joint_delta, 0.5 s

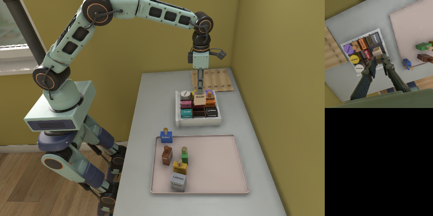R joints 6 43 20 72 -15 67 20, 626 55 1024, 0 0 -100, -10 -99 0, 19. Torso joints 397. Base. Camera 548 -723 1589, -10 75 -65, 99 4 -10

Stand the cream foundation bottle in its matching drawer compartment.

R415526515458486519610495
